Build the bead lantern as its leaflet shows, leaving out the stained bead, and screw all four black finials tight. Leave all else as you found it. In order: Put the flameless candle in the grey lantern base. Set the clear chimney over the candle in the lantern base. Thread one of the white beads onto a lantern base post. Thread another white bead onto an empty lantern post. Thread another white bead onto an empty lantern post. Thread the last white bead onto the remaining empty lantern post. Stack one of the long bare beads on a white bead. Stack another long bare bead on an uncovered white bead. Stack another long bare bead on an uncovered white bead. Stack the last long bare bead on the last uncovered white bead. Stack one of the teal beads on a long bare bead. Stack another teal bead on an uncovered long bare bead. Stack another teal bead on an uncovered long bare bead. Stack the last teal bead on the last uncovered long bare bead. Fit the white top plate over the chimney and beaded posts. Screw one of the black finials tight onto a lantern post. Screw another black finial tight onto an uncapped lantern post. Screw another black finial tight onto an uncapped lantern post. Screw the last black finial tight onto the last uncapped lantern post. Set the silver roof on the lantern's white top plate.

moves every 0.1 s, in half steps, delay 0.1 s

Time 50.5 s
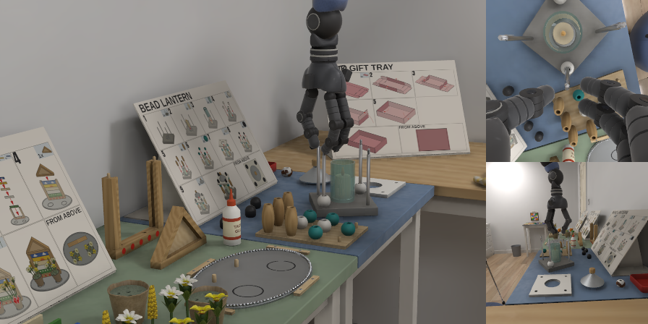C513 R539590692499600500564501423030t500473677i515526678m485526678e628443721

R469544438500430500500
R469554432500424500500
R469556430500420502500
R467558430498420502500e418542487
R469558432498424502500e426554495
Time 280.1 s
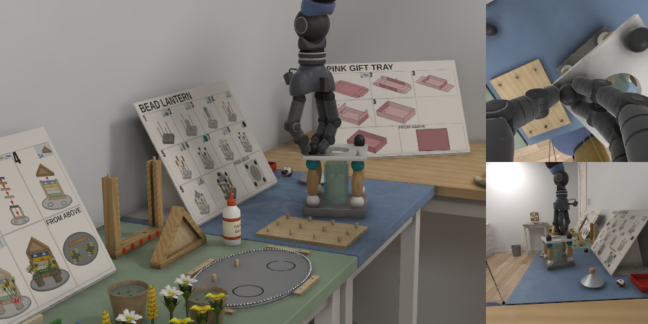C513 R534592695500600500586500550012t500481676i515515677m485516678e622440716

R502496502500600500500
R504496502500600500500
R504496500502600498500
R506498498500600498500
R506500498500600500500
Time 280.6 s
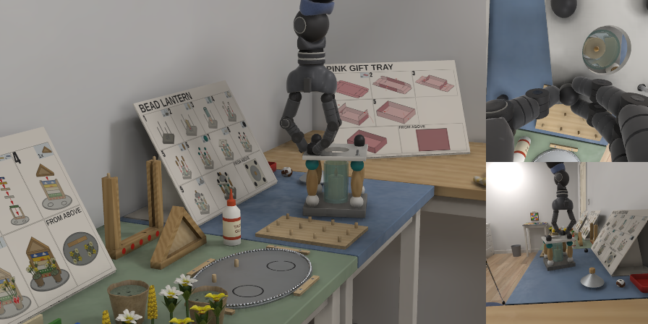C513 R534592696500600500589500454012t500481676i515515677m485516678e625449724

R508500498500600500500
R508502498502598500500
R506504498502592500500
R508502498500582498500
R508502496500574498500
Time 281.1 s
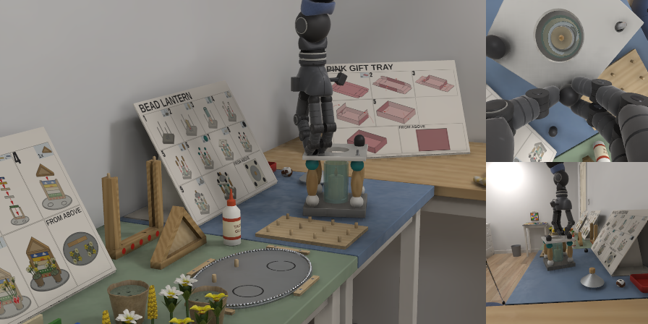C513 R534592696500600500524500403012t500481676i515515677m485516678e627456729

R508502496500572500500
R508502496500572500500
R508502496500572500500
R506502496500572498500
R506502496500572498500
